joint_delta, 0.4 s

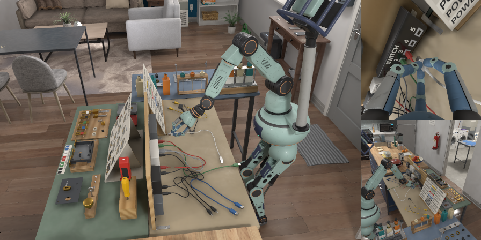R joints -17 31 112 39 -20 149, 608 144 963, 73 3 -68, -68 -8 -73, 6, tips 0 -4 145, 13 7 146, -13 7 146. Torso joints 293. Base. Camera 707 1479 1965, -8 -82 -57, -99 11 -2

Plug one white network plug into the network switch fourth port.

R510567433471467573495t500502498i483496491m517495490
